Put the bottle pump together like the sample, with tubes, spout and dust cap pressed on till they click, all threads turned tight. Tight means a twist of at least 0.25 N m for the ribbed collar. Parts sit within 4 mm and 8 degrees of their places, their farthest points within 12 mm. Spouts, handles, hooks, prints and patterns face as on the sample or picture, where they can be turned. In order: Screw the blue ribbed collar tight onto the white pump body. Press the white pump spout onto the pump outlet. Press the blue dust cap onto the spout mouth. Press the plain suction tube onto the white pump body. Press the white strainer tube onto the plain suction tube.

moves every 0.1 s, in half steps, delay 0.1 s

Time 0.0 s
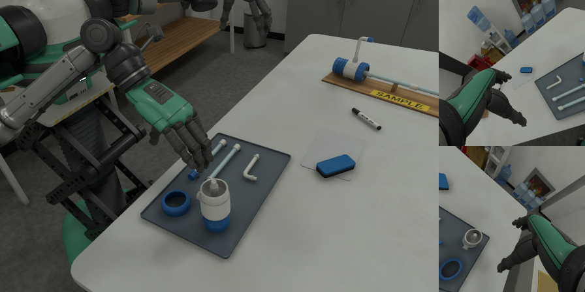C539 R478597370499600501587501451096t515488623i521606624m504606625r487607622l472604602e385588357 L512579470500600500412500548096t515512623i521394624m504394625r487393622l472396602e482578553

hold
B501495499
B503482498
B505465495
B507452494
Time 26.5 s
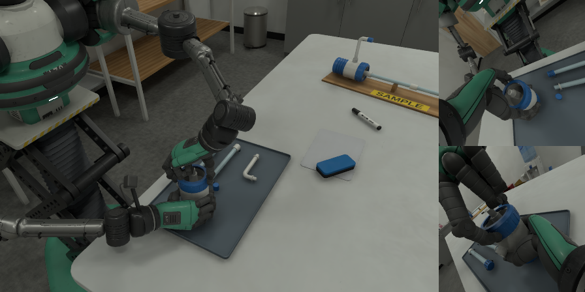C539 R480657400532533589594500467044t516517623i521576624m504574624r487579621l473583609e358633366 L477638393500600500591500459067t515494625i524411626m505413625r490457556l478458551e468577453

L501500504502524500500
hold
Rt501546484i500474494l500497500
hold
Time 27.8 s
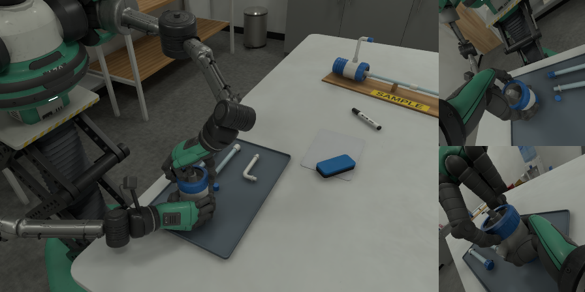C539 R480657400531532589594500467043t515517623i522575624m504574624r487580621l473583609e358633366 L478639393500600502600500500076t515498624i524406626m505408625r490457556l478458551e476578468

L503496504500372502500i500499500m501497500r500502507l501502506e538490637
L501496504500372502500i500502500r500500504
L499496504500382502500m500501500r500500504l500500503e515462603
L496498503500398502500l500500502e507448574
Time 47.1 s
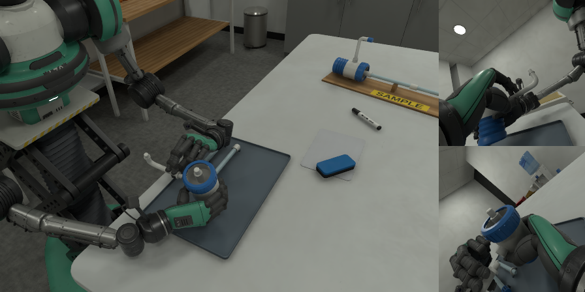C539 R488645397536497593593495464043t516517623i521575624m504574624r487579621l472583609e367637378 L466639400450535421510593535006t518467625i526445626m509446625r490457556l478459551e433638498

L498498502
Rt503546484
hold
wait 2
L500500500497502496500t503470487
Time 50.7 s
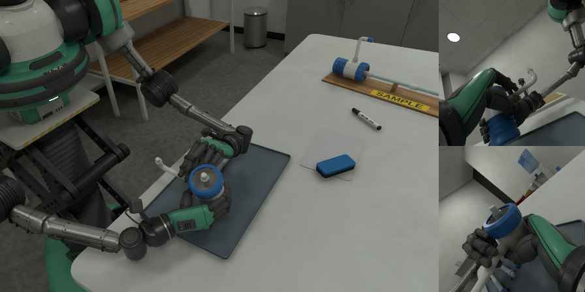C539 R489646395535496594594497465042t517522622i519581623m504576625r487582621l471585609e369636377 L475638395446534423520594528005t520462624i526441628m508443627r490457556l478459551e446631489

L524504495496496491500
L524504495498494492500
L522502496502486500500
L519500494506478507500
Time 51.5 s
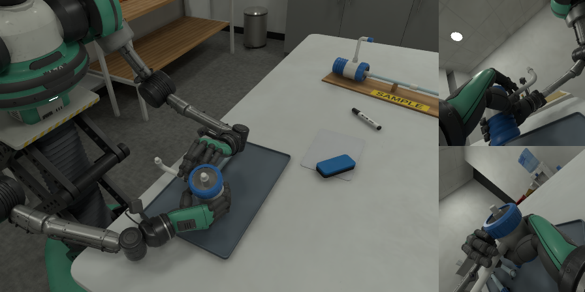C539 R489646395534496594594497466042t518522622i519582623m504576625r487582621l471584609e370636376 L475638395449534421516594530005t520461623i526441628m508442627r490457556l478459551e444632490

L527502494505506503500
L528502496499510496500
L524502497499506494500
L520502498
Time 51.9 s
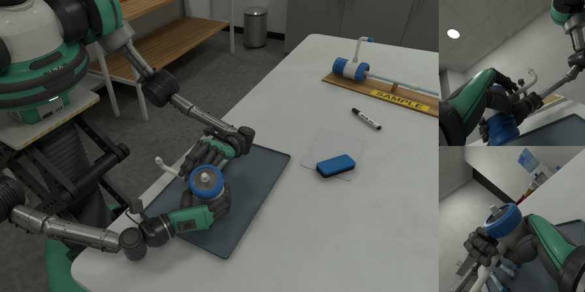C539 R489646395535496594594498465042t518522622i519582623m504576625r487582621l471584609e370636377 L475638395442534426519594528004t521460623i526440628m508442627r490457556l478459551e449629486

L507502505502492498500
L498500509500488498500
L486500513499488496500
L482500514500490498500
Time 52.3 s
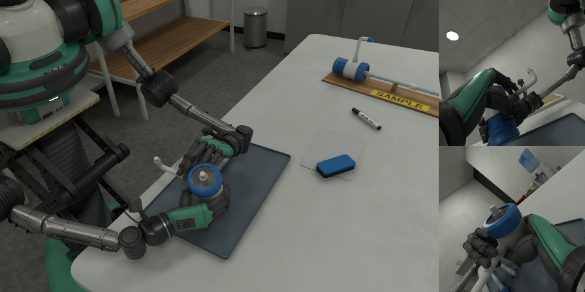C539 R489646396534496594594497466042t518522622i519581623m504576625r488581621l472584609e369636377 L474638396445534424519594528004t520461623i526441628m507442627r490457556l478459551e446631489

L484500511500492498500
L487500507
Ri500474495m500489496l500497500
hold
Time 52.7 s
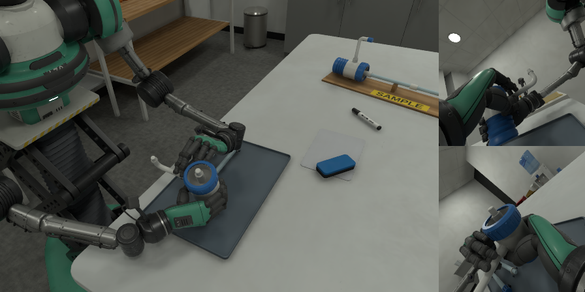C539 R487645397535497594593495465042t517519622i520577623m504574625r488580621l472583609e367637378 L472638398449535421519594529004t517462623i525442627m506443627r490457556l478459551e442634494

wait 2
Rt505545482l500496501
hold
Lt507453467i491532483m498527482
hold
Rl500498500
hold
L494500501
hold
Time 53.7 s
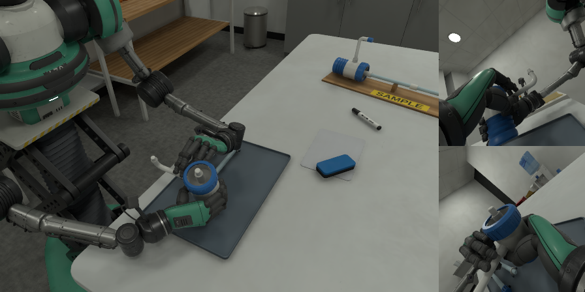C539 R487645397536497593593495464042t517519622i520577623m504574625r488580621l472583609e367637378 L472638398449534421519594529005t517462623i525442627m506443627r490457556l478459551e442634494

Rt505546482l500496501 L492500502
hold
hold
Rt506546482l500498500 Lt508452467m498527482
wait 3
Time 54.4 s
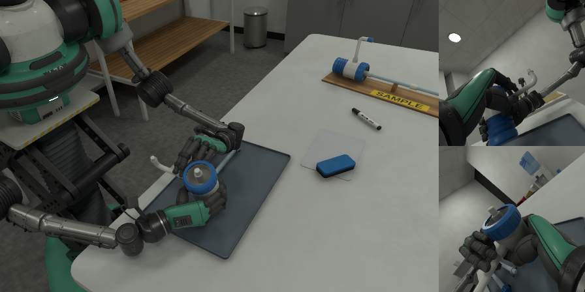C539 R487646397536497593593494464042t517519622i520577623m504574625r488580621l472583609e367637378 L471638398449534421519594529005t517462624i525442627m506443627r490457556l478459551e441634494

L496500501t504472487i496517493m499515492
L498500498t500499500i500501500m500501500
Lt500501500i500499500m499499500
L498500498t500500499i499498500m499498500
Lt500500499i499498499m500498499
L498498502t500501499i499497499m500498499
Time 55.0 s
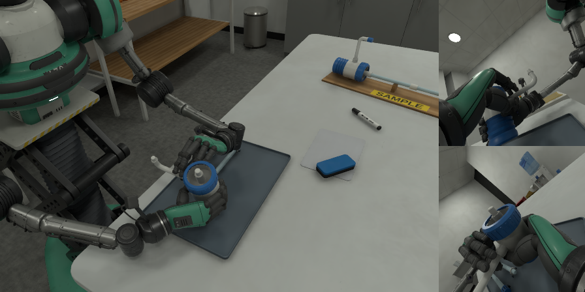C539 R488646397536497593593495464042t517519622i520577623m504574625r488580621l472583609e367637378 L472639398449534421519594529010t517466624i525440627m506441627r490457556l478459551e442634494

L504494509t500507500i500492499m500493499r500502504l500500502
L512490520t499513500i499489498m500489499l500501503
Rl499497500 L524484536502500500500t499509501i499493499m500492500r500502507l501502506
L534484546505498497500t499504501m500496500
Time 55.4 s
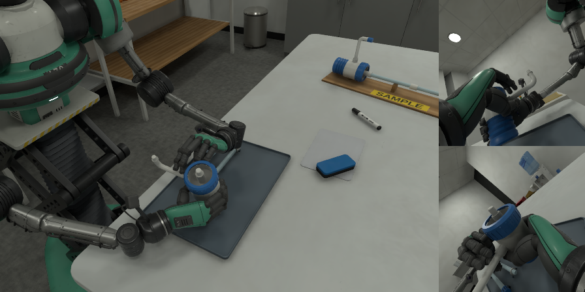C539 R488645397536497593593495464042t518519622i520578623m504574625r488580621l472583609e367637378 L472638400449535421519594529024t516472624i524433626m506434626r490459559l478459553e442634495

L544498548516496491500i500501501r500500503l500500503
R500500500m500490497l500496501 L551518543529494484500t499499500i500501500r500500502l500500502
R507500494495500497500 L557542529546492476500m500501500r500500502l500500502
R514500489488502492500 L556558515558490472500
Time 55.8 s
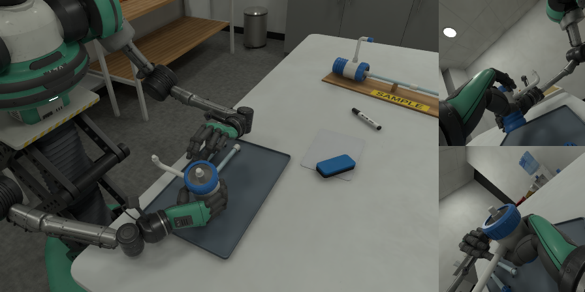C539 R488646397536498593593495464042t518519622i520578623m504574625r488580621l471582609e368637378 L482639410455550426525587543031t515476625i524431626m506430626r490459564l478461558e448630503

R525500481476502484500 L544554505565488469500r500500501
R534502475465504478500l500498500 L529538500567486466500
R540500474456506472500 L511516496568486464500
R538502474451508469500 L501502494566486464500
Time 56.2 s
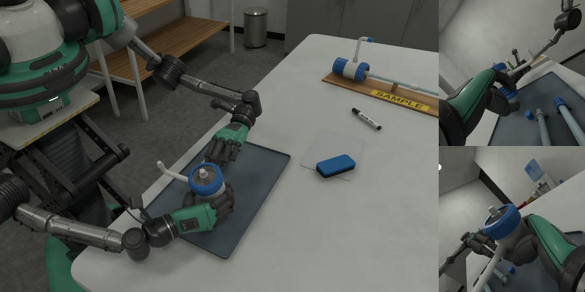C539 R493647393538510592591477465042t518519622i520578623m504574625r488579621l472583609e375635378 L491651411475585454535552578030t515476624i524431625m506431626r490459566l478461559e456623508

R538502474449508468500 L494496491561488467500
R536502474451506469500l500497500 L494498493554490473500
R531502480458506474500 L497498495539492480500
R524502485467504480500 L497498496524494487500
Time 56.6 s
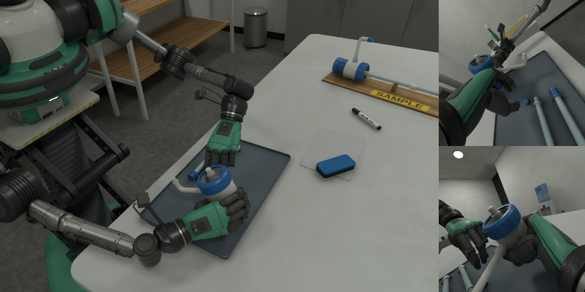C539 R501648387547531583581447474042t518519622i520577623m504574625r488579621l472582609e384631378 L492651411497600492535509593030t515476624i524431625m506431626r490459566l478461559e463617507

R513500491477504488500l501496501 L498498498511498494500
R505496497489502494500
R500498500 L500500500502500500500
R500498500500500498500l500498500
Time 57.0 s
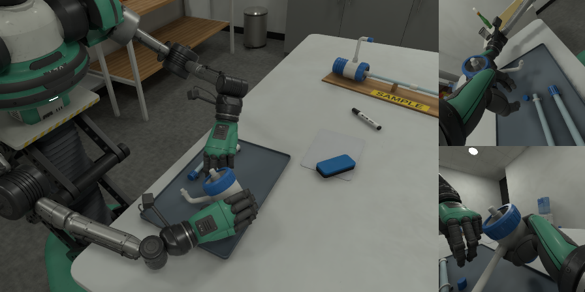C539 R504649386551538577576438480042t518519622i520577623m504574625r488579621l472582609e385630378 L492651411502600499534500594030t515476624i524431625m506431626r490459566l478461559e463616506

hold
hold
hold
hold
L498506500
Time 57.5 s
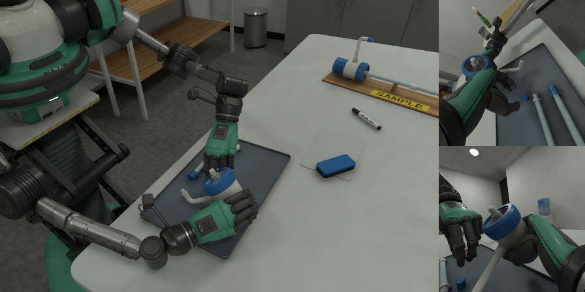C539 R504649386551538577575437480042t518519622i520577623m504574625r488579621l472583609e386630378 L492651411502600500534500594030t515476624i524431625m506431626r490459566l478461559e464616506

L496516503
L495534503500502502500
L495550503501502504500t500497500i500503500m500504500
L495554503t500495500i500505500m500506500
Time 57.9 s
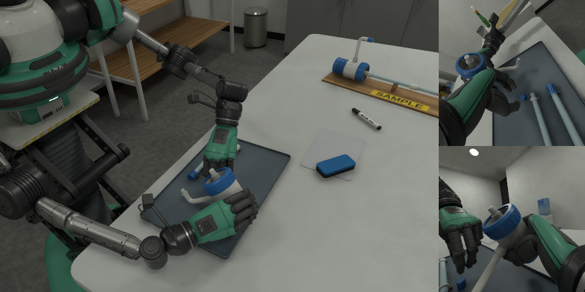C539 R504649386551538577576437480042t518519622i520577623m504574625r488579621l472583609e386630378 L491657412500600500534500594029t515475624i524431625m506432626r490459566l478461559e462618506

L496546503t500495500i500505500m500506500
L496532501500500500500t500496500i500505500m500506500
L496522501t500496500i500505500m500506500
Lt500496500i500505500m500506499
